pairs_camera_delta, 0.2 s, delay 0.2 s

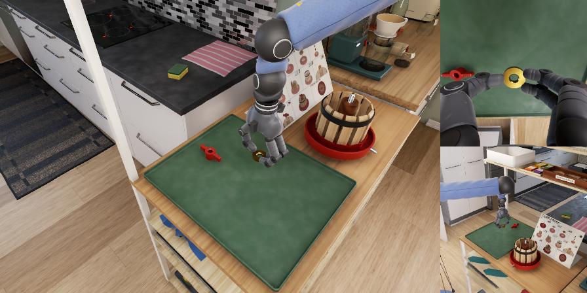R 121 27 857, 0 72 70, 66 52 -54, 32, tips 0 -29 159, 15 26 160, -15 26 161. Base. Camera 736, -1 -72 -69

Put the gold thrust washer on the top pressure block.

position x=+93 y=-69 z=+16 rotation rx=+0.0 ry=+0.3 rz=-0.4 grip=-15 thumb thumb_x=+0 thumb_y=+6 thumb_z=-3 index index_x=+0 index_y=-6 index_z=-2 middle middle_x=+0 middle_y=-5 middle_z=-2 | base forward=+0 left=+0 turn_left=+0.0
